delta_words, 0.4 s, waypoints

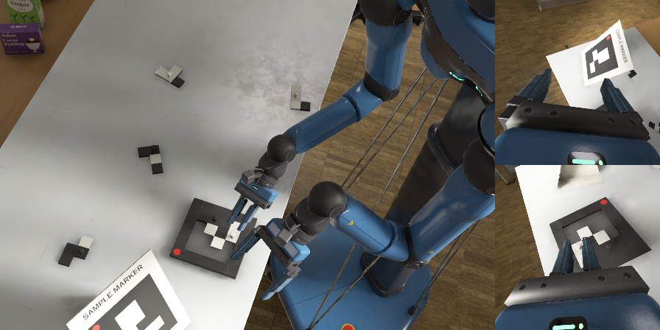R 98 1595 801, -46 62 -64, -81 0 59, 21. L 114 1331 551, -61 64 -46, -60 0 80, 94. Base. Camera 1662, 7 85 52, 100 -8 0

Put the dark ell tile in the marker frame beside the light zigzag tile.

R left 117 up 6 away 103 tipaway 2 ccw 10 tipright 1 open 19 L right 0 B500500500
